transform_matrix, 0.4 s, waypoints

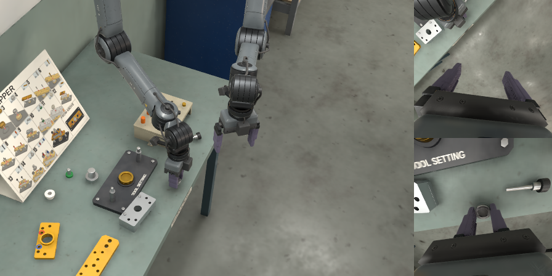R 371 -99 31, 0 0 -100, -77 63 0, 33. L 489 28 294, 0 0 -100, 0 100 0, 94. Base. Camera 1497 -491 1461, -64 28 -72, 31 95 8
right matrix: -0.633 -0.774 -0.001 0.371 -0.774 0.633 0.005 -0.099 -0.003 0.004 -1.000 0.031; gripper: 0.033
left matrix: -1.000 0.000 0.000 0.489 0.000 1.000 0.000 0.028 0.000 0.000 -1.000 0.294; gripper: 0.094
base: 0.000 0.000 0.000

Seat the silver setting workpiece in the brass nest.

right matrix: -0.633 -0.774 -0.001 0.371 -0.774 0.633 0.004 -0.099 -0.003 0.004 -1.000 0.038; gripper: 0.000
left matrix: -1.000 0.000 0.000 0.489 0.000 1.000 0.000 0.029 0.000 0.000 -1.000 0.199
